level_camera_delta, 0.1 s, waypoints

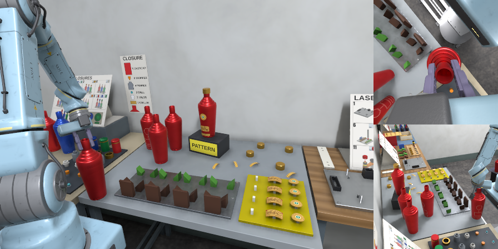R -359 298 706, 30 88 -36, -77 0 -64, 27. Base. Camera 500, -3 34 94, 100 8 0

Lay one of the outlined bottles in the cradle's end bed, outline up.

R503475503500499499473 B500500500
